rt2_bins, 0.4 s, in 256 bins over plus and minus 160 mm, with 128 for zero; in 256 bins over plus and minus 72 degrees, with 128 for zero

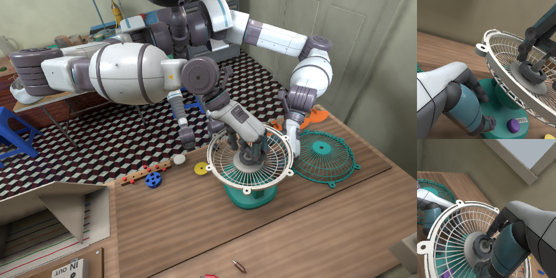R 810 -7 980, 0 -2 -100, 88 47 -1, 40, tips 22 17 153, 21 100 155, 8 54 93. L 790 66 860, -10 -80 -60, -99 1 15, 19, tips 21 -31 153, 22 -85 156, 9 -54 93. Base. Camera 1143 -181 1454, -67 14 -73, 35 93 -13

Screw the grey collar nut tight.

0 130 128 128 128 128 182 168 128 128 128 128 128 128 128 128 128 128 128 128 128 128 128 194 128 128 128 128 128 128 128 128 128 128 128 128
